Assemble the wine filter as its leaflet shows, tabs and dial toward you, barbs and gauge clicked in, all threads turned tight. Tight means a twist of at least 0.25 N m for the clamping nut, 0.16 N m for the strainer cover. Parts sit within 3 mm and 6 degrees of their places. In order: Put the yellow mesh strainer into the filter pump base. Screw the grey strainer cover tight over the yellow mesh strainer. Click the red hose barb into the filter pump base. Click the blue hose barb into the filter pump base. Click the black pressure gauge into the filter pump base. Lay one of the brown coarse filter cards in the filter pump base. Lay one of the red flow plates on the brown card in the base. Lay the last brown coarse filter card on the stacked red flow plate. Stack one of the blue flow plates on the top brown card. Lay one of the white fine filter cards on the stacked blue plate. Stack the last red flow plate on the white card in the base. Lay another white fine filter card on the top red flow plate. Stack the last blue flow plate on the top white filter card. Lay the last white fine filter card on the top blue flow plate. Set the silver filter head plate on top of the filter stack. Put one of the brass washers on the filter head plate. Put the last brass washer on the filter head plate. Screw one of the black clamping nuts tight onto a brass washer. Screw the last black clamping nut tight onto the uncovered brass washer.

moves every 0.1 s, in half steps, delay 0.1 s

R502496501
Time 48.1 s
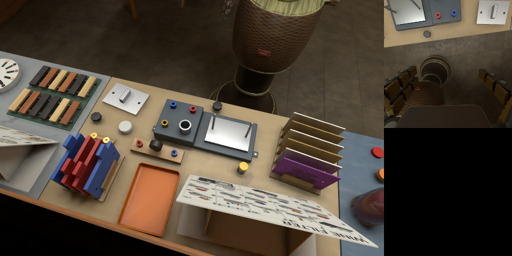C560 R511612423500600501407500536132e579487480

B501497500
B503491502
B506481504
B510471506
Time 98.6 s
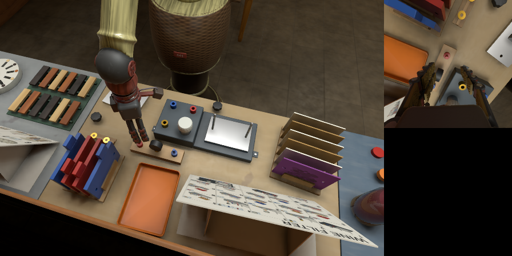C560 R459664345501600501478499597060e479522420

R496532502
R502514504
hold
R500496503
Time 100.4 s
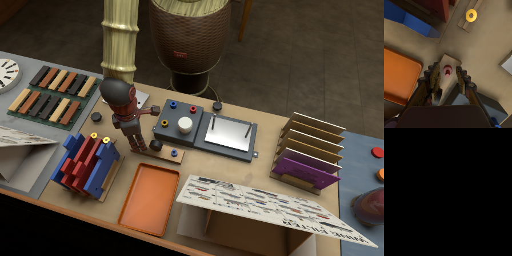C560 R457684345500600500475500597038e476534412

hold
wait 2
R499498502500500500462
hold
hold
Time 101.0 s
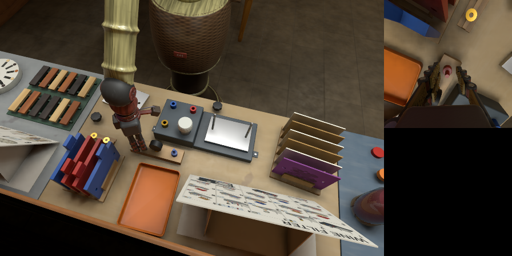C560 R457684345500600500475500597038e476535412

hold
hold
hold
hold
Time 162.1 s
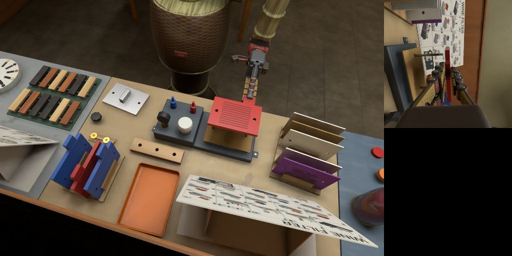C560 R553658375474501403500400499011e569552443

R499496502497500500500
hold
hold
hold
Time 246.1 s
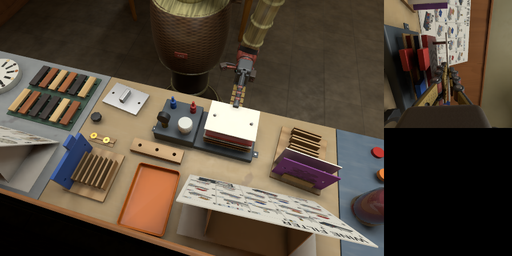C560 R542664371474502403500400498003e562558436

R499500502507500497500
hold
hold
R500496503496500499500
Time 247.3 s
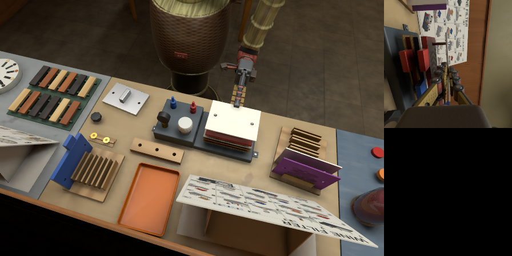C560 R542664371474500403500400500003e562559436

R494498501503500500500
R496500499507500497500
R497502500510500497500
R496504502511500498500
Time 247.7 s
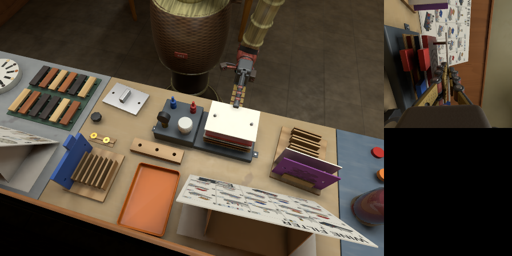C560 R542664371474503403499400497003e562558436

R498502503
hold
hold
R499500502507500497500
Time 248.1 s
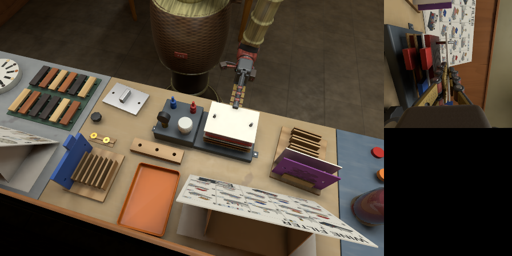C560 R542665371474507404499400493003e561555436

R497504500512500496500
R497504500513500495500
R499502502510500497500
R499500502507500497500
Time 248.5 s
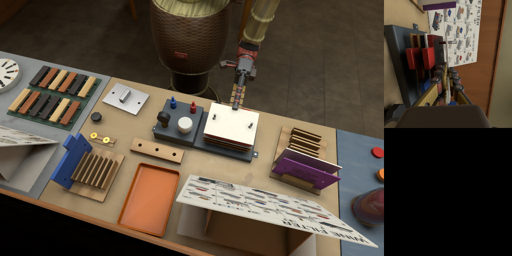C560 R542667370475515404496401486003e560552437

R499498502503500500500
R499496502
hold
R500496503500500500513
hold
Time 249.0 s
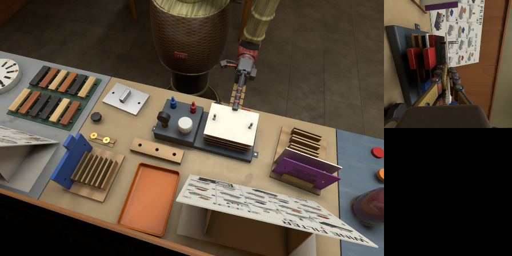C560 R542667370475517405496401483003e559550437

hold
hold
hold
hold
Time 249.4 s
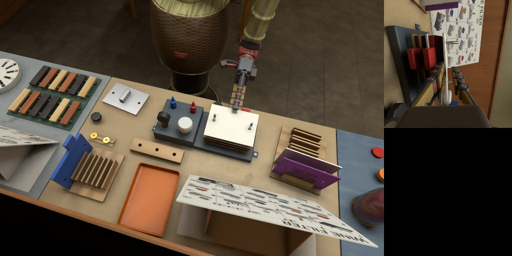C560 R542667370475517405496401483019e559550437

R499496509
R507490542
R515484575500500497500
R517478573496502488500
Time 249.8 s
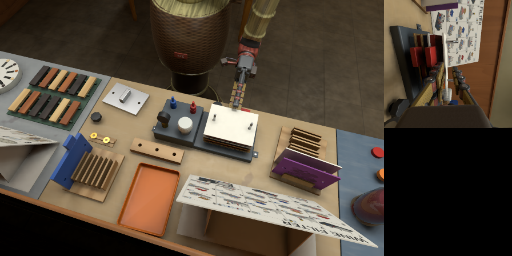C560 R543666375475517405496402483019e560550439

R500476544495506472500
R458472507500512451500
R416466480510516434500
R385464465519522435500
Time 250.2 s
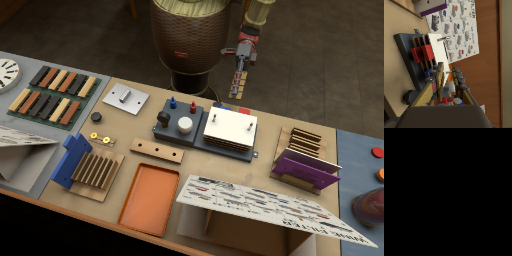C560 R540662382474523406471405484019e561543447

R375466462527524448500
R373472461531524460500
R374472460533524467500
R375474458535524471500
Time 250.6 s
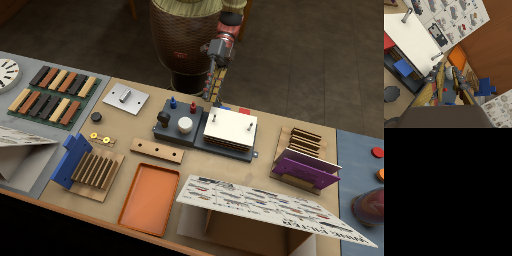C560 R514656374473550418437426476019e531520444

R375474455534524473500
R374476457532524469500
R375476455530524465500
R375476455528522461500
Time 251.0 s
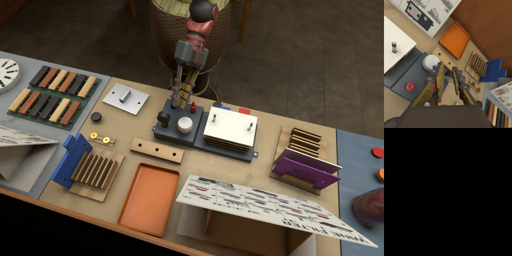C560 R489652364474573437419448473019e506505448

R375478455526522457500
R376480456524522456500
R382482455525522454500
R383484454529524456500
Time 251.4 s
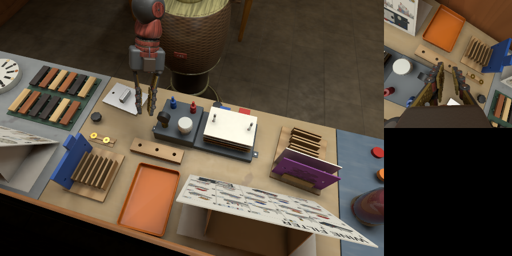C560 R464648355490588454404479479019e489502448

R378486455532526462500
R375484455534528473500
R375480455533532484500
R378480455532534496500
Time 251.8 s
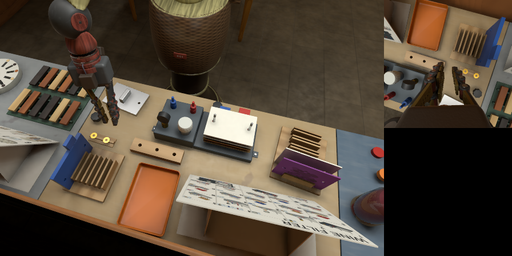C560 R439645345507597476400507497019e471506435

R379482453529536504500
R390488454526532509500
R407496461520528509500
R443512474513518506500
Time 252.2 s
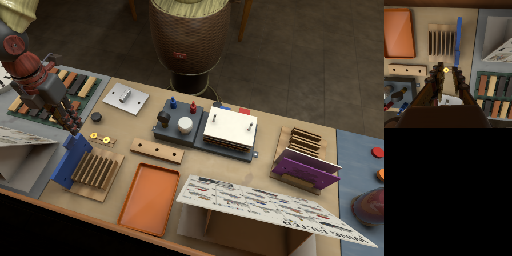C560 R414643336502600496402503521019e459521422

R475526487505510503500
R498522496
hold
hold
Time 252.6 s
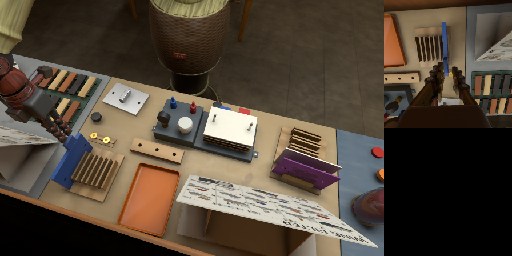C560 R407648333501600500404501528019e454530416

hold
R504498501
hold
hold
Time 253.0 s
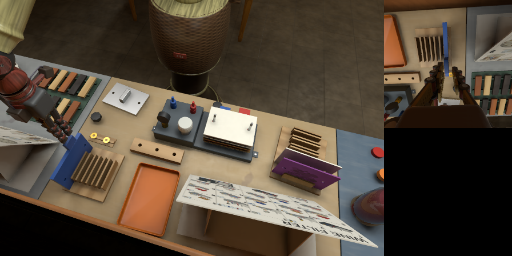C560 R408647333500600499404500528019e455530416

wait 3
R503496502
R504496501
hold
R504496501
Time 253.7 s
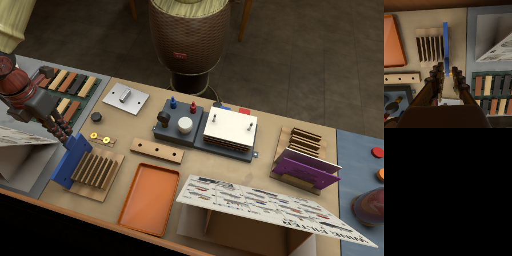C560 R408647333500600499404500528019e455530416

hold
hold
R503516502502500501500
R503536502
R505548503
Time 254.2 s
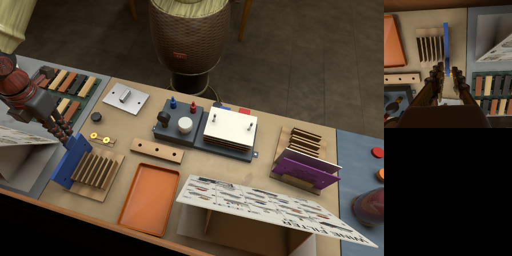C560 R409648333500600500404500528019e455530416

R502540501
R502522504
hold
hold
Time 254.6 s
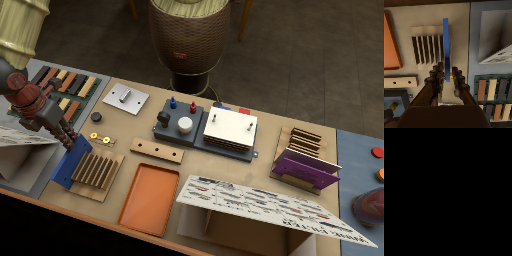C560 R409657333500600501404500528019e454534413

hold
hold
hold
R502496501500500500481
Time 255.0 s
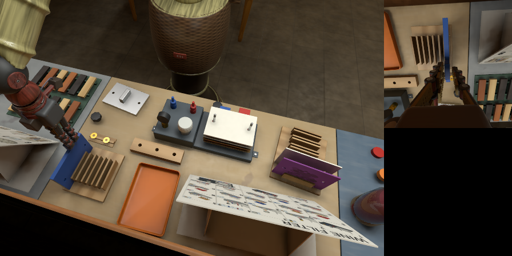C560 R409657333500600500404500528019e454534413

hold
hold
hold
hold
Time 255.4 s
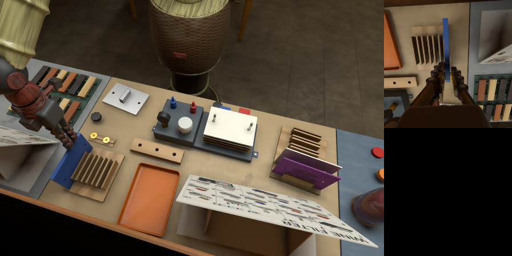C560 R409657333500600500404500528012e454534413

hold
hold
hold
hold
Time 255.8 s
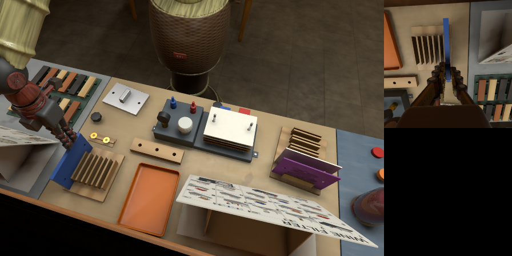C560 R409657333500600500404500528012e454534413

hold
R503496502
R504496501
R504486501
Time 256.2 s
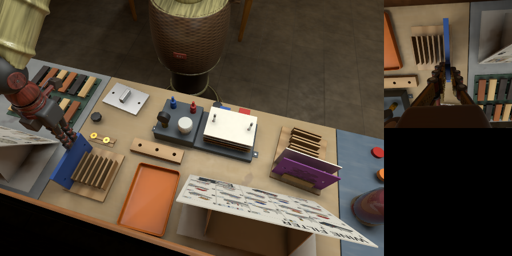C560 R409657333500600500404500528011e454534413

R504466501
R502444501
R503430502
R507434505496498499500
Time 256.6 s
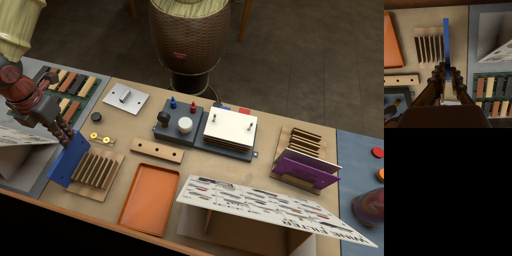C560 R409650333500600500404500528011e455532415

R510448503491492499500
R518466503485484497500
R528480503477478494500
R538486505472474495500
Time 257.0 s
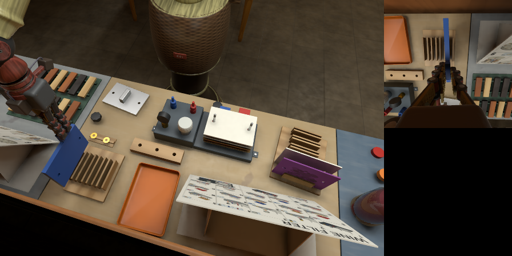C560 R411642333502600493402503520011e457525419

R547488506470472498500
R555490509470472504500
R561494511471474509500
R565498512473476517500
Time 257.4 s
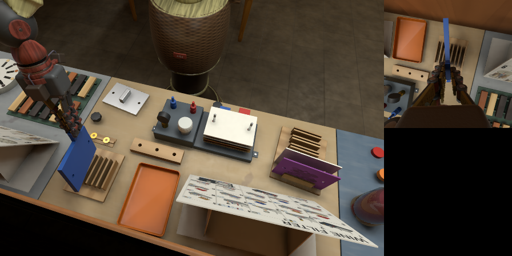C560 R421640334505596473400506500011e460515428

R568502514474478523500
R574502516479480527500
R579504520482482529500
R587508520482482532500
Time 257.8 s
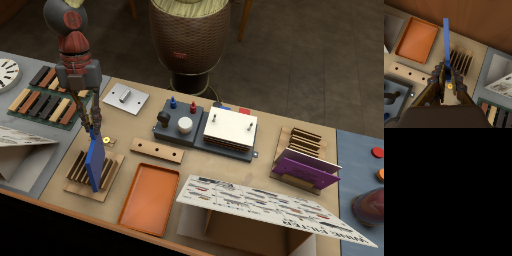C560 R435642336495590457402488486011e470507435

R593512524484482533500
R601514527487482532500
R607514529487482532500
R610518532487480532500
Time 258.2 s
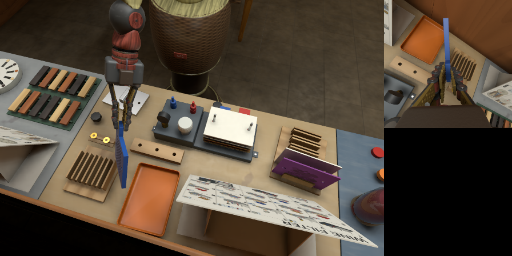C560 R454644341480582446410463476011e483504440

R609516533485480531500
R606512534485480531500
R601510537484480530500
R597510540484480530500
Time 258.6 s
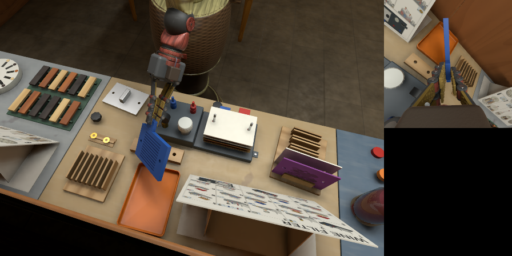C560 R477648347471570435425440470011e497505440

R593508542482478529500
R590506542480478528500
R586504544480480528500
R584502545478480528500
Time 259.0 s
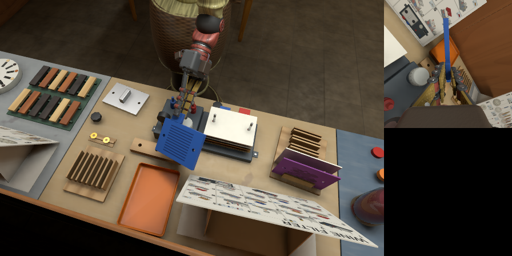C560 R496650355468554422444423469011e511511438

R581502545478480528500
R578502548476480527500
R576498549475482529500
R573496549475484529500
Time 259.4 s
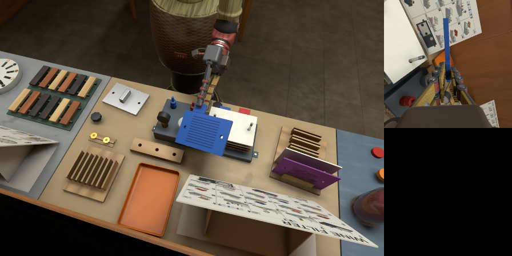C560 R513651364471535411465409476011e527521435

R570496550475486529500
R568496549476488530500
R564498548475492531500
R554504541479494527500
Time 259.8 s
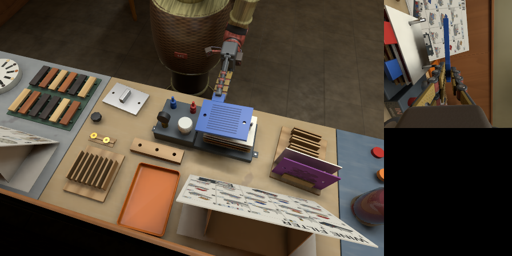C560 R528651374474513404487401490011e546535436

R538516529486496520500
R520524517492498511500
R507530507495500507500
R502524504
